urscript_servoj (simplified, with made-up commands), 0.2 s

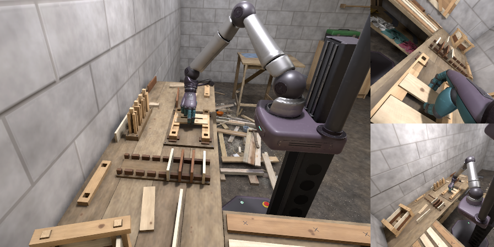R joints 49 51 19 95 19 59 -138, 431 -151 44, 1 2 -100, 0 100 2, 37, tips 15 19 125, 23 71 126, 6 71 125, -10 43 56, -22 42 51. Torso joints 718. Base. Camera 393 834 606, 6 -86 -51, -100 -9 3
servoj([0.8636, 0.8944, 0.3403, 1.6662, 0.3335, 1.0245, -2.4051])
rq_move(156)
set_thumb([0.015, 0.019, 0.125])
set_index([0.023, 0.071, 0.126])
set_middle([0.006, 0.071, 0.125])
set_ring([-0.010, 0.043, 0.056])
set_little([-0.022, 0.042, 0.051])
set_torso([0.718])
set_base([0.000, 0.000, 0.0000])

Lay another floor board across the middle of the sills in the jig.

servoj([0.8628, 0.9069, 0.3400, 1.6656, 0.3323, 1.0129, -2.4095])
rq_move(195)
set_thumb([0.016, 0.034, 0.122])
set_index([0.023, 0.063, 0.124])
set_middle([0.006, 0.065, 0.123])
set_little([-0.022, 0.042, 0.050])
